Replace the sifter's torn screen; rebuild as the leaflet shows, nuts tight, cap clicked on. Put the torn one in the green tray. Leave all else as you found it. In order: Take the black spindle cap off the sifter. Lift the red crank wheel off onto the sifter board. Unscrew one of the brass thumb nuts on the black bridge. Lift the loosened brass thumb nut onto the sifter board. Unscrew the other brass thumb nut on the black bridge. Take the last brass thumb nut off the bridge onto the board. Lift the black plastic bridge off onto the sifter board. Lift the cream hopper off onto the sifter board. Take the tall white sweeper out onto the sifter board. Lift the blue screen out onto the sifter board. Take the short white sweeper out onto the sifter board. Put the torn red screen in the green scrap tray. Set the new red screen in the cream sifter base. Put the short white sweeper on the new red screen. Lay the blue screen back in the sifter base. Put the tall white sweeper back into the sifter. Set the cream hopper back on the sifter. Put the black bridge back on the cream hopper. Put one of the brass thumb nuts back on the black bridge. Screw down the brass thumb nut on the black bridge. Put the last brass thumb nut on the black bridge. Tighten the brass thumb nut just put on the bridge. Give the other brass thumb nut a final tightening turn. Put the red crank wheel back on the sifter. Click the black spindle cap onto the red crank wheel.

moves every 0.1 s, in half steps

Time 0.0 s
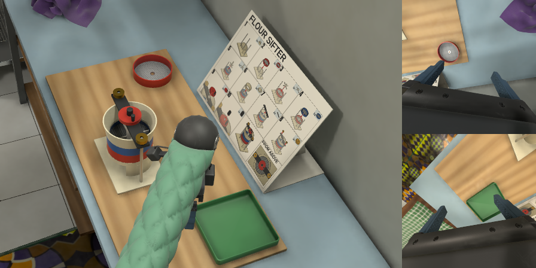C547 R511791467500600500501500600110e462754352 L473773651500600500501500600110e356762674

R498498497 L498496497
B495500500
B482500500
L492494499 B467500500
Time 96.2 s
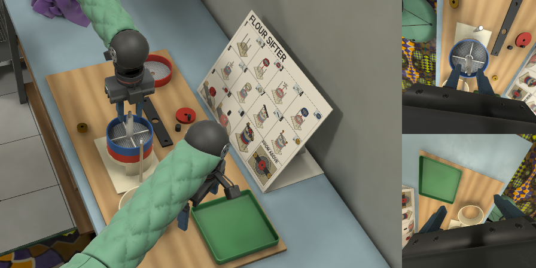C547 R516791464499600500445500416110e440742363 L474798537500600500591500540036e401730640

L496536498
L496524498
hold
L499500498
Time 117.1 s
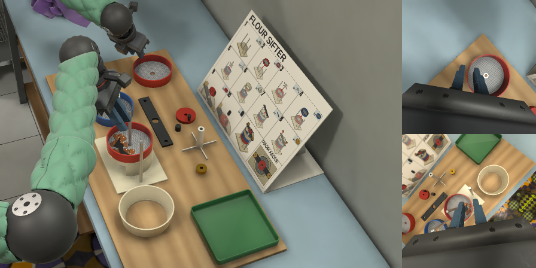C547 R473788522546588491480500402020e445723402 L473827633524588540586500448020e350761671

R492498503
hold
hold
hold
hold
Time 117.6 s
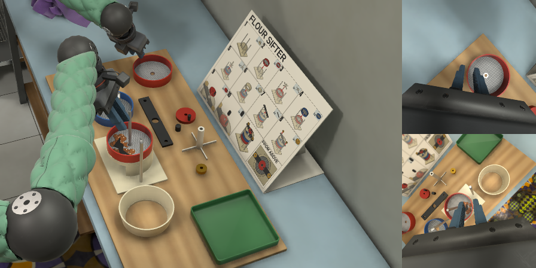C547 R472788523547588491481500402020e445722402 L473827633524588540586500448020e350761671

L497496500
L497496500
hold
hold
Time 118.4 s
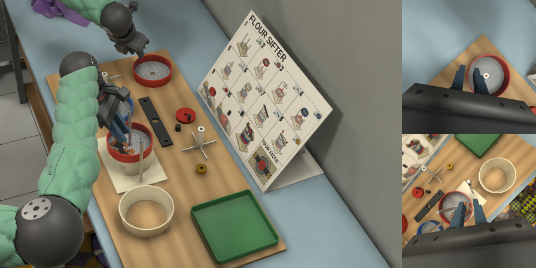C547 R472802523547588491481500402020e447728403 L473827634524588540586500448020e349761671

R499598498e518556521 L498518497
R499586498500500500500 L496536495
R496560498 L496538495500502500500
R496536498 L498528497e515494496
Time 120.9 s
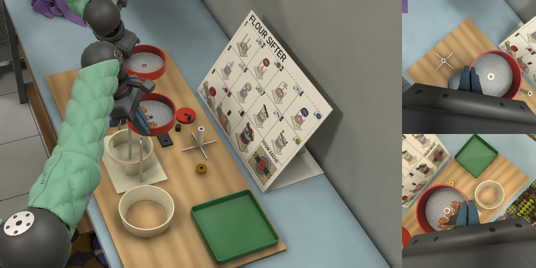C547 R488784512546588491481500402002e444723393 L468796595525588540585500448002e366745664

R577530440 L486452405
R577536440 L483454403e566452458
R573540440 L483460403e565448454
R574540439 L483462400
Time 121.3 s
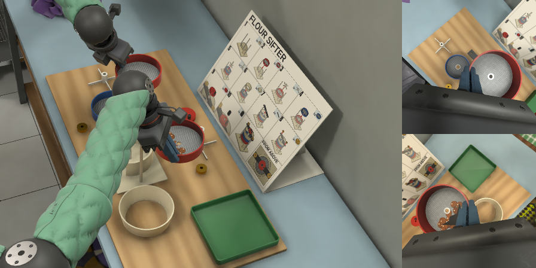C547 R505793499546588491481500402002e444730384 L466787574525588540585500448002e378734656

R571546442 L485468399
R572548443e506540485 L485474399
R571552444 L485484399
R568550447 L484494409e566470441
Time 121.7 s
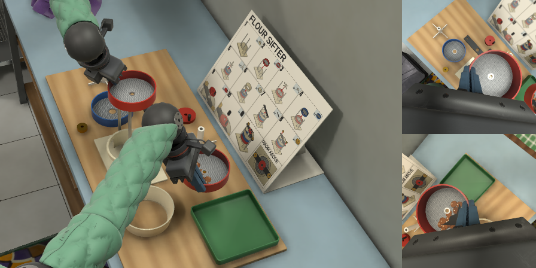C547 R522805487546588491481500402002e445737378 L463783553525588540585500448002e393725645

R568554447 L489512438
R566558448 L493524468
R558560454 L496518488
R550560460
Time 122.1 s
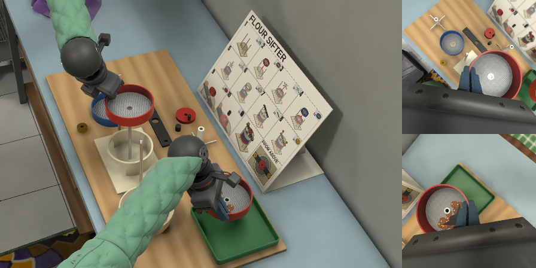C547 R536818477546588491481500402002e445746375 L462787546524588540585500448002e399724639

R536554468 L496496498
R520540480
R506520491e507518512 L498496497
R499504498
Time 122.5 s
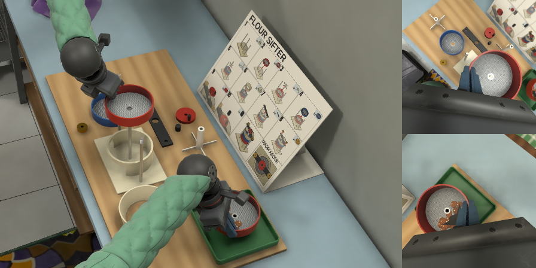C547 R540826473546588491481500402002e446752374 L462787546525588540585500448002e399724639

hold
hold
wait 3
L498496497
hold
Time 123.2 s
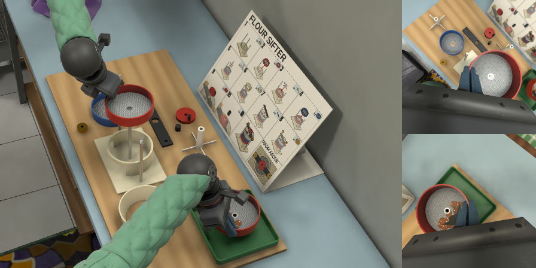C547 R540826474546588491481500402002e446751374 L462787546524588540585500448002e399724639

hold
L498498497
L498500497501498502500
L498502497
L498504497
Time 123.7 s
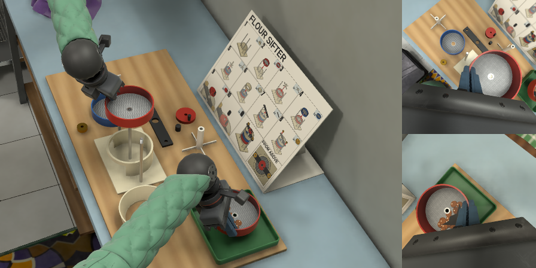C547 R540826474546588491481500402002e446751375 L462788546523588541586501448002e400724639

L499506498
L499508498
L498506497
hold
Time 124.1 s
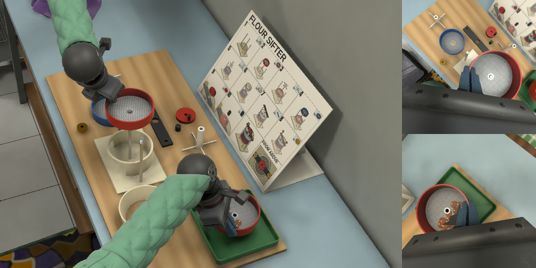C547 R540826474546588491481500402002e446751375 L462790546523588541586501448002e401725639

hold
hold
R499514496 L496518498
R499530496 L497544500e516522495
R499534496 L499564498e521526492
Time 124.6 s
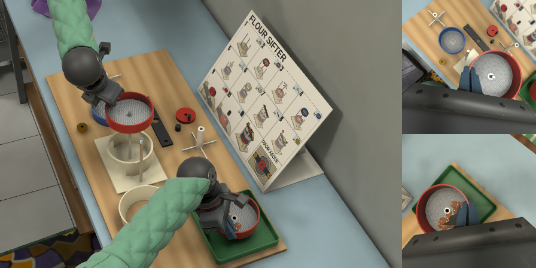C547 R540829473546588491480500402002e446753375 L462795546523588541586501449002e402727639

R500526497 L498572497
R498520497 L498576497
R496512498 L498572497
L498562497
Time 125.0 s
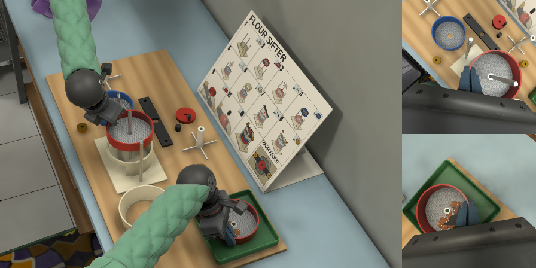C547 R540835473546588491481500402002e447756375 L462811546523588541586501448002e406734638

L498550497e520524490
L496534498
L496520498
L499508498
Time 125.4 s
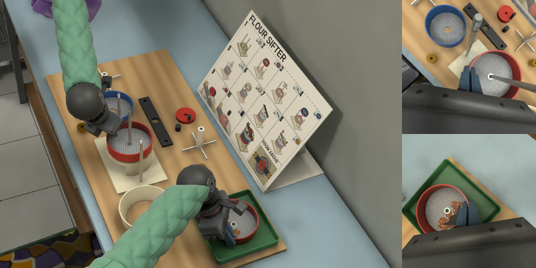C547 R540835473546588491481500402002e447756375 L462820546523588541586501448002e408737637

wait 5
R499496498
hold
hold
R497496500500500500518 L498496497500500500518
hold
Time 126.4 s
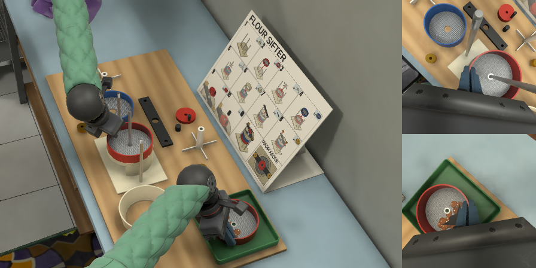C547 R540835473546588491481500402002e447756375 L462821546523588541586501448002e408737637

hold
hold
R498494497 L497492500
R499474498 L497468500
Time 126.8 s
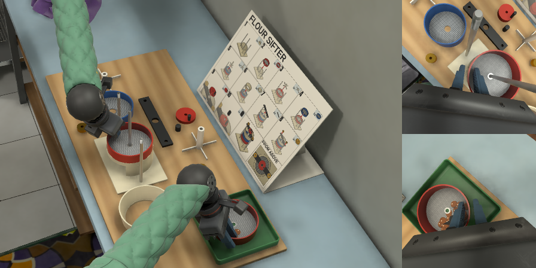C547 R540834473546588491481500402020e447756375 L462820546523588541586501448020e408737637

R499446498 L499440498500500500514
R498420494 L497414500e487466500
R500406487 L495398504e480460503
R504406482 L494394519e468468514
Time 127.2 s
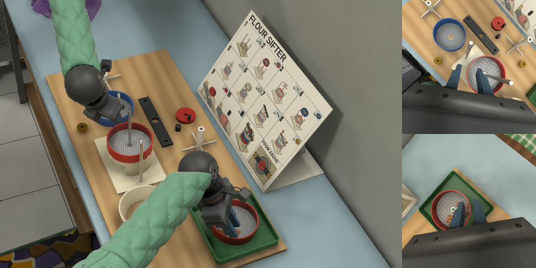C547 R541820472546588491481500402020e445749373 L462804546523588540586501448034e403730639

R506414481 L493402540502500499500e454480529
R506432485 L487430570e439502548
R504458489 L482466593e425526564
R502480493 L482502603500500500500e422546566
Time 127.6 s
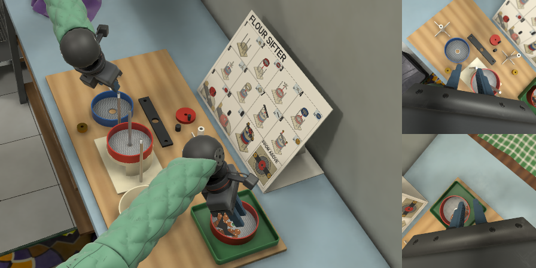C547 R542806469546588491481500402020e443742371 L459789561524588540585501448034e388729650

L481526602e424554559
L481542594e428560554
L481552592e429562548
L483558590e430562543
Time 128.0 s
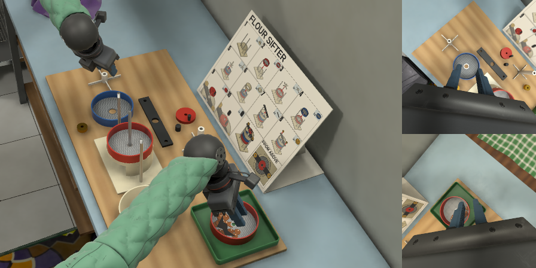C547 R543805469546588491481500402020e443742371 L456798582524588540585500448034e369742662

L482562589e429562538
L484564585e432562533
L484568582e435554526
Re506504515 L485570576500500497500e438548521
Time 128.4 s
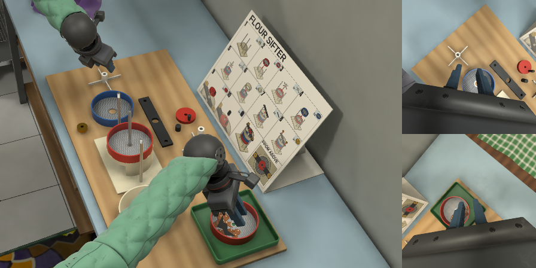C547 R543805469546588491481500402020e443743371 L452813602524588540585501448034e352756670

R498498497 L486566568
L488554554
L492540536500500500500
L495518516
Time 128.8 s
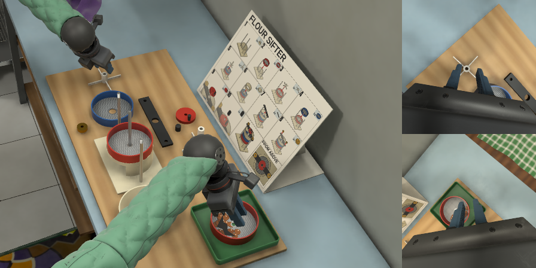C547 R542805469546588491481500402020e443742371 L450825614525588540585500448034e341764673

hold
hold
L499496498
hold
hold
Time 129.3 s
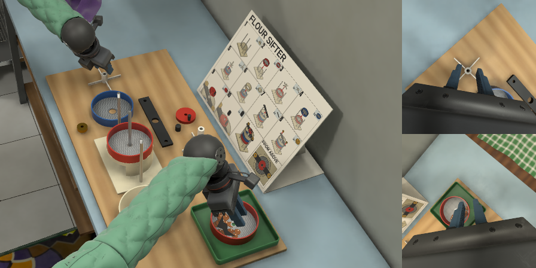C547 R543805469546588491481500402020e443742371 L450827614525588540585500448034e340764673

L499516498
L499536498
L499534498
L498524497
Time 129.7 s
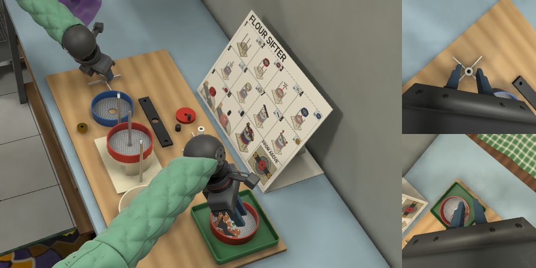C547 R543805469546588491481500402020e443742371 L450833614524588540585500448034e341765673

L498510497
L497500500
hold
L499496498500500500466
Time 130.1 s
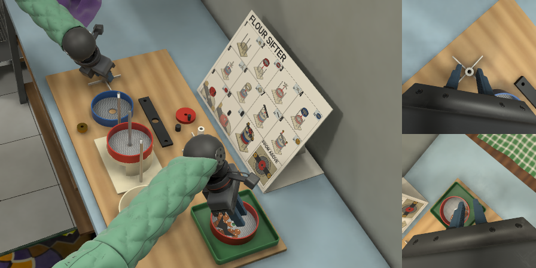C547 R542805469546588491481500402020e443742371 L450834615525588540585500448034e341765673

hold
hold
hold
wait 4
L498468497
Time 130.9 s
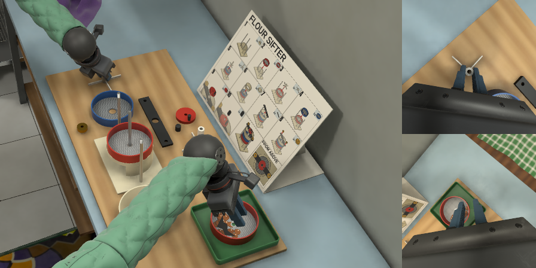C547 R543805469546588491481500402020e443742371 L450834614525588540585500448016e341765673

L500436493
L503410480
L506400465
L513400448
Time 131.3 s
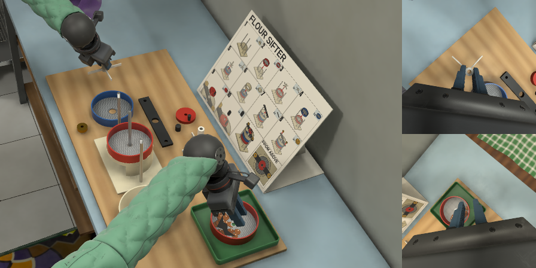C547 R542805469546588491481500402020e443742371 L451821612525588540585500448016e344762673

L518406437e572444479
L520416427
L523418418
L524430412
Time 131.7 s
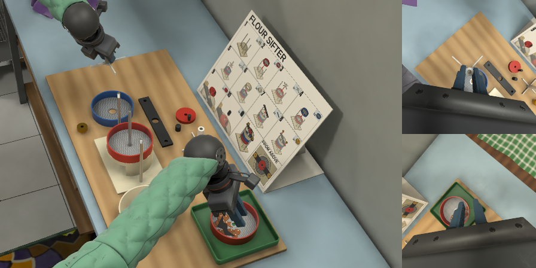C547 R543805469546588491481500402020e443742371 L456800596525588540585500448016e358750668

L525436406
L527442402
L529448401e597436440
L529456401e594438435
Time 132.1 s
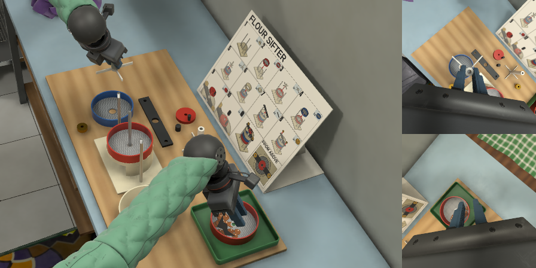C547 R543805469546588491481500402020e443742371 L462788576524588540586500448016e378737657

L528460397e594446429
L528468394e594456425
L530474393e594458415
L529486396e588468417
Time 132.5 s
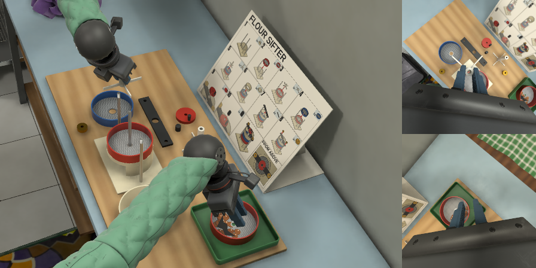C547 R543805469546588491481500402020e443741371 L470781553524588541586500448016e397725642

L525500404e580482423
L517518430e563498440
L508528464
L500520487
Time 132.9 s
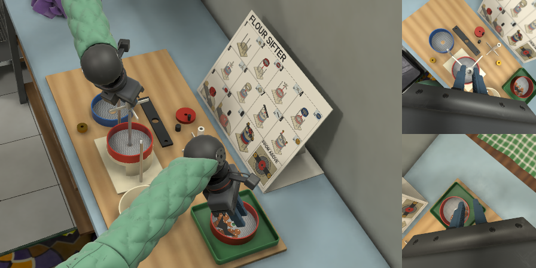C547 R543805469546588491481500402020e443741371 L474785538524588541586500448016e408722630

hold
hold
hold
hold
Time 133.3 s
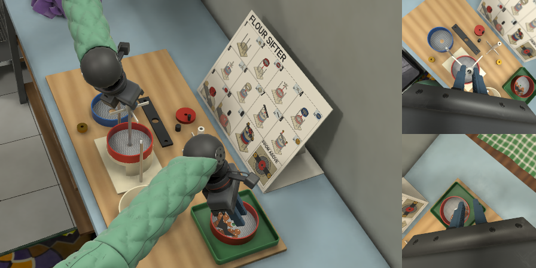C547 R542805469546588491481500402020e443741371 L474786538525588540585500448016e409723630

L499498498
L498500501
L498504501
L497506500
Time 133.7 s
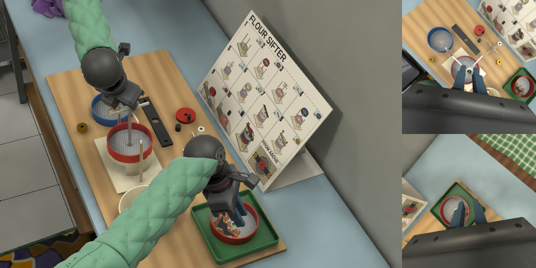C547 R543805469546588491481500402020e443741371 L474787538525588540585500448016e409723630

L498506497
L498506497
hold
hold
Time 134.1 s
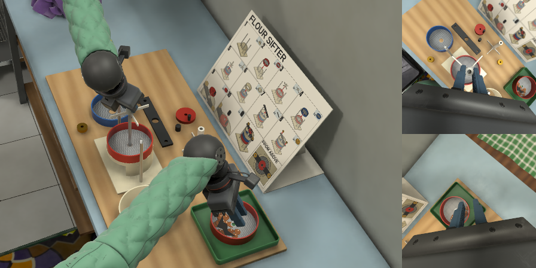C547 R543805469546588491481500402020e443741371 L474789538524588540585500448016e409724630

hold
hold
L498520497
L498544497
L499564498e521528492
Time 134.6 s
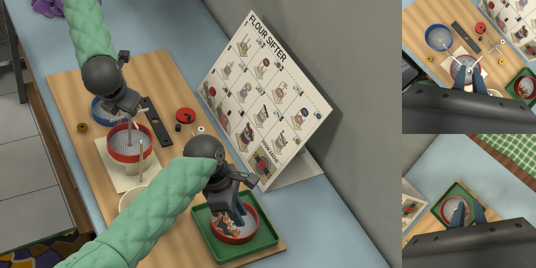C547 R542805469546588491481500402020e443741371 L474794538524588540585500448016e411727630

L499570498
L496572498
L496572498
L496562498
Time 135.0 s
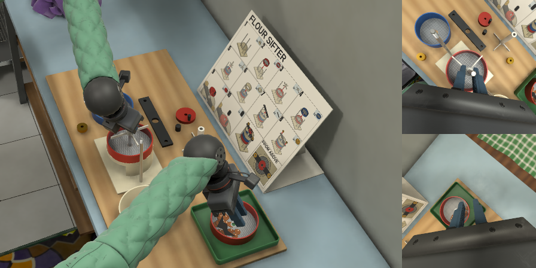C547 R543805469546588491481500402020e443741371 L474810538524588540585500448016e414733630

L498550497
L498534497e516518491
L498520497
hold
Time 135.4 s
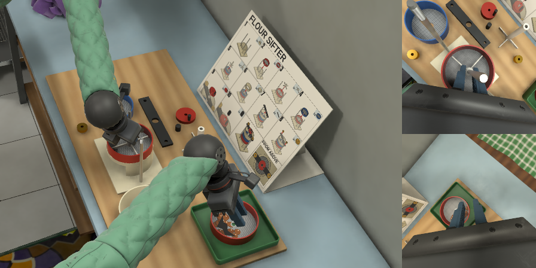C547 R543805469546588491481500402020e443741371 L474818538525588540585500448016e416737629

L497500500
hold
hold
L498498497500500500518
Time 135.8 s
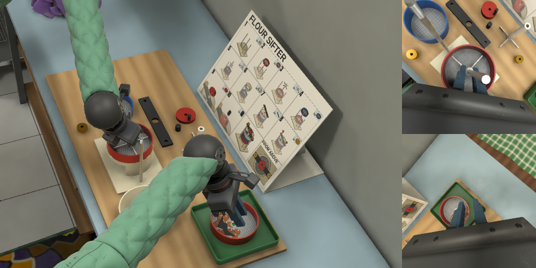C547 R543805469546588491481500402020e443741371 L474819538525588540585500448016e416737629

hold
hold
hold
L499492498
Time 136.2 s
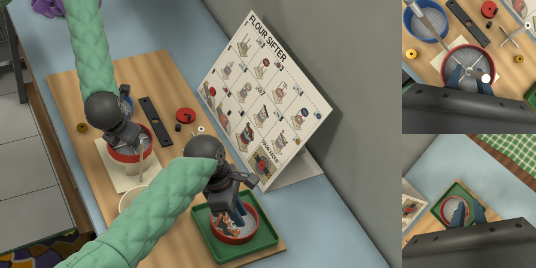C547 R543805469546588491481500402020e443741371 L474819538525588540585500448034e416737629

L499468498
L497440500502500499486
L496416498e490468497
L498402497e488460497
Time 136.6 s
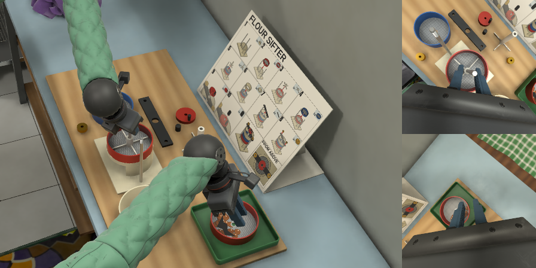C547 R543805469546588491481500402020e443741371 L474806538525588540585500448020e414732630

L499398498e488462497
L497402502e487466500
L485414524e473478518
L473430548e456490538
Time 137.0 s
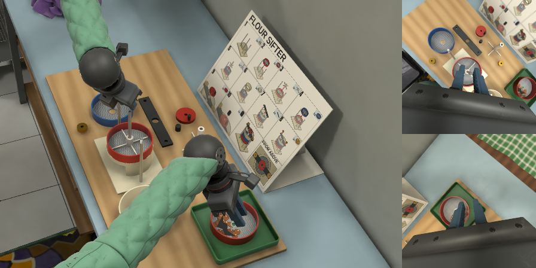C547 R543805469546588491481500402020e443741371 L472786542525588540585500448020e408724632

L460462573e442512556
L452492589e432530569
L448516594e427542572
L452528589e429548566
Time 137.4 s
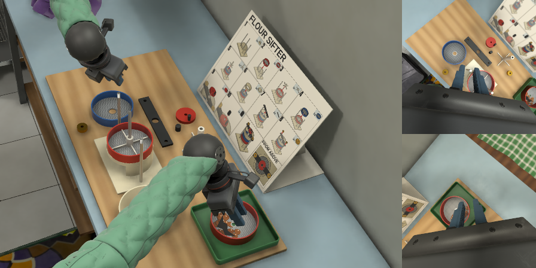C547 R542805469546588491481500402020e443741371 L462786561525588540585499448020e391729647

L454538585e428554561
L456546581e429558556
L456556575e431562552
L458568571e432562546
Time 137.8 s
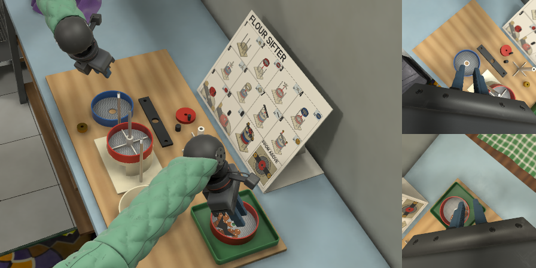C547 R543805469546588491481500402020e443741371 L453798578525588540585500448020e373741661

L464578562e440558537
L470586553e450558530
L477588540e466546521
L482588526e483536510
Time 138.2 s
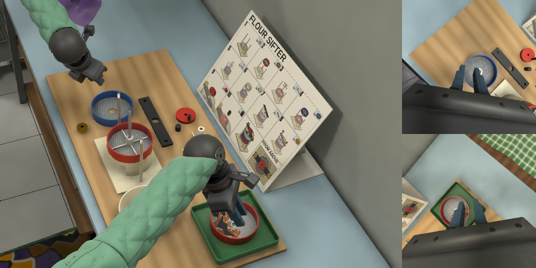C547 R542805469546588491481500402020e443742371 L447817589525588540585500448020e360753668

L488572514e496526505
L494550505e507514500
L497526500
L499506498
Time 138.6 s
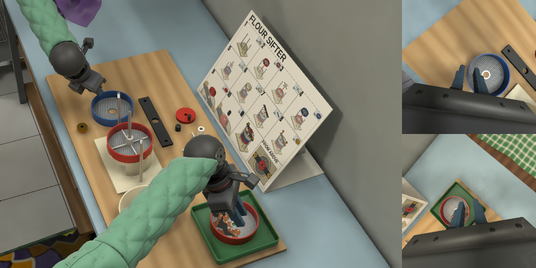C547 R543805469546588491481500402020e443742371 L446827591525588541585500448020e359757668

hold
hold
L499518498498500501500
L499540498
L499540498
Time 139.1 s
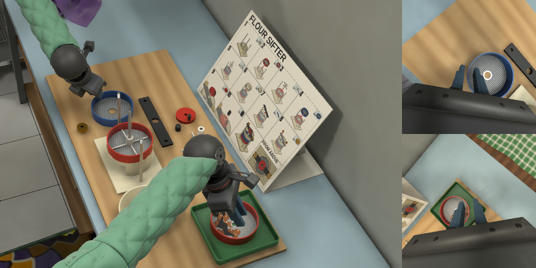C547 R542805469546588491481500402020e443742371 L447831591524588540585500448020e360758668

L497528500
L496510498
L498500497
L498496497
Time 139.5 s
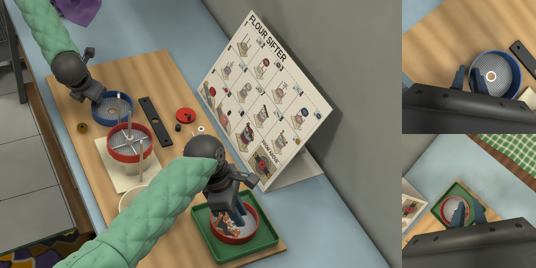C547 R542805469546588491481500402020e443742371 L446836591524588540585500448020e360759668

L499496498500500500480
hold
hold
hold
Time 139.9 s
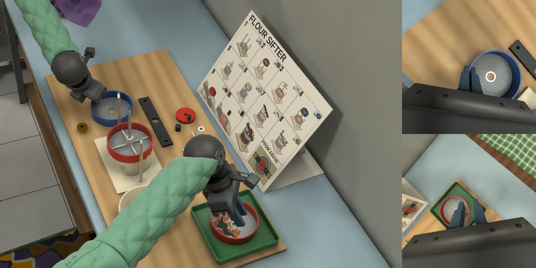C547 R543805469546588491481500402020e443742371 L447836591524588540585500448003e360759668

hold
hold
L498470497
L498440497
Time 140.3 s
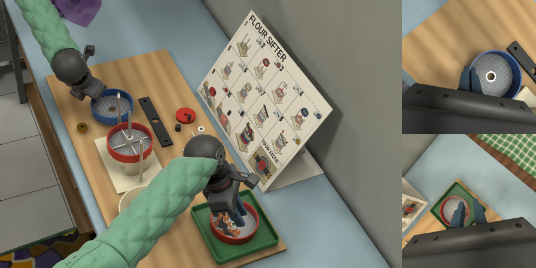C547 R543805469546588491481500402020e443742371 L447832591524588540585500448002e360759668

L499414496e499476498
L501400494e502470496
L501392492e506470495
L502390486e514468492
